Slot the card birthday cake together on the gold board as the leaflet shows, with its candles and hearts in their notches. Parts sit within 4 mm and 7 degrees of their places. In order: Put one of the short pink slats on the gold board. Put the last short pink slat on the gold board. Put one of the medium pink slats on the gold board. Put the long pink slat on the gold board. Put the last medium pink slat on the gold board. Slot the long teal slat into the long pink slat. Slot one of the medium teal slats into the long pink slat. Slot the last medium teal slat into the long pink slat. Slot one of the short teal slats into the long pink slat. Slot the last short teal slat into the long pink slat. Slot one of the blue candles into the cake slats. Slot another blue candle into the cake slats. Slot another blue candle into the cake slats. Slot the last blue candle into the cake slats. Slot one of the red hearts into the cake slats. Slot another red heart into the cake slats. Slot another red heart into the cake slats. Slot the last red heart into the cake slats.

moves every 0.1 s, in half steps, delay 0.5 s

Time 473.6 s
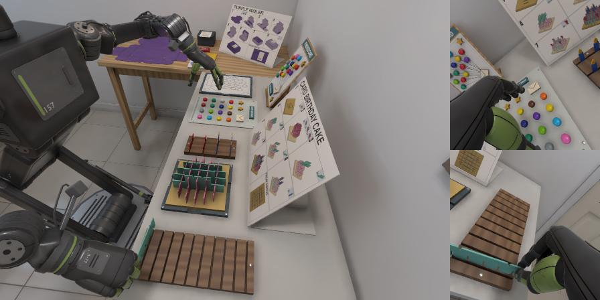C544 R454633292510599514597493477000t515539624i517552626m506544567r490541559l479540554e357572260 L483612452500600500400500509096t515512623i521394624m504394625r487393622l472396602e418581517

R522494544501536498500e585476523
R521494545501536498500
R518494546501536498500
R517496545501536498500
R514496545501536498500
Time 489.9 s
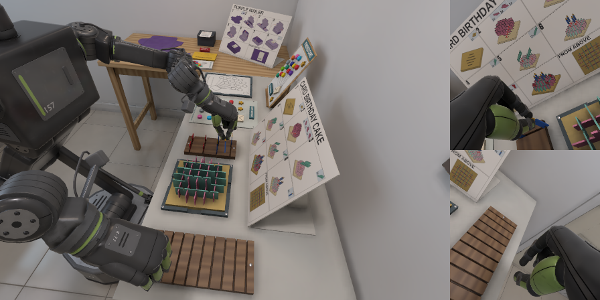C544 R470612287500600501599500489002t515534625i516559625m506544574r490541566l479539559e374558263 L503618383508600500400508498000t515460625i517447626m506456568r490459561l479460555e458594457

L472500450e494450454
L485520477e497484478
Re498506499 L495518496e498506493
L499506502
hold
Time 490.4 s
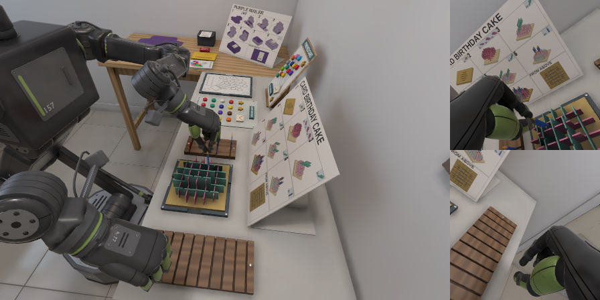C544 R470611287500600501599500489002t515534625i516559625m506544574r490541566l479539559e374558263 L491609358508600500400508498000t515460625i517447626m506456568r490459561l479460555e460581434

hold
hold
hold
L500500503500498503500t502493497
L500504503499496504500
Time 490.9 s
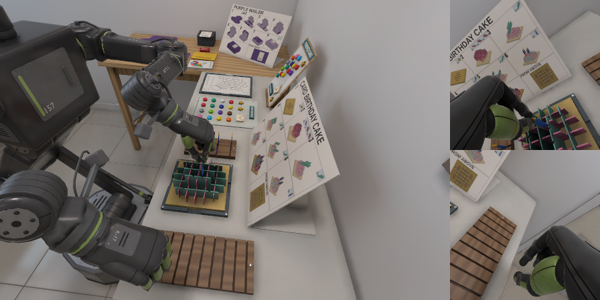C544 R470611287500600501599500489002t515534625i516559625m506544574r490541566l479539559e374558263 L488611352508600501400508498000t515460625i517447626m506456568r490459561l479460555e459576428

L500508503
L498510503499500502500
L498510503
L498510503
L500510503
